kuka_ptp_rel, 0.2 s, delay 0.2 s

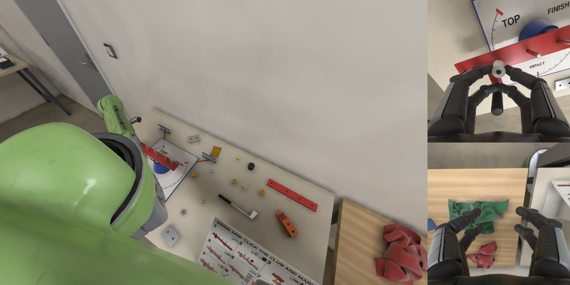R joints 85 -37 92 58 120 147 -55, 111 -548 243, 0 0 -100, 0 100 0, 60, tips 18 -38 146, 18 38 146, -18 38 146, -18 -38 146. L joints 63 30 34 31 40 -119 46, 330 697 173, -1 -1 -100, -35 -94 1, 15, tips 18 15 146, 18 -16 146, -18 -6 142, -18 6 142. Torso joints 828. Base. Camera 96 39 867, 52 31 -79, 51 -86 0

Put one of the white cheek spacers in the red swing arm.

R: GRIP(59.9)
L: PTP_REL {A1 0.04, A2 0.41, A3 -1.00, A4 -0.13, A5 -0.59, A6 1.07, A7 -0.63}
L: GRIP(0.4)
